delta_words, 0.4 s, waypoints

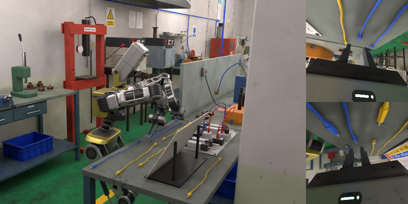R 11 622 1839, -35 71 -61, 87 0 -49, 20. L 234 619 2206, 38 71 59, -84 0 54, 38. Base. Camera 672, 1 22 98, 100 -4 0

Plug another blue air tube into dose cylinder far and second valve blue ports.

R down 26 away 1 ccw 2 close 1 L left 1 down 27 away 4 ccw 2 close 18 B500500500
